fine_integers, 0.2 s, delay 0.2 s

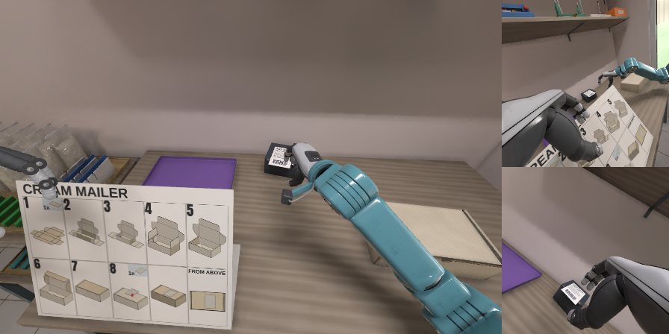R 573 -141 182, 50 14 -86, 87 -5 50, 50, tips 15 14 124, 21 79 125, 4 79 126. L 362 282 323, -11 -44 -89, -81 56 -17, 50, tips 15 -14 124, 21 -80 125, 4 -79 126. Base. Head -4 40. Camera 165 -7 542, 76 -6 -64, -7 -100 0
57346,-14073,18241,19962,19661,6894,5017,1495,1417,12403,2096,7949,12546,391,7919,12551,36173,28225,32322,12413,-24997,5010,4986,1500,-1441,12432,2133,-7953,12544,406,-7902,12562,0,0,0,-748,6972

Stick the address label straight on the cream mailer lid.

58225,-13730,17470,19961,18976,6850,4728,1496,1617,12403,2096,7749,12546,391,7619,12551,36178,28288,32309,12413,-24994,5014,4991,1512,-1387,12429,2129,-7973,12481,409,-7914,12565,3,33,2,-756,6972
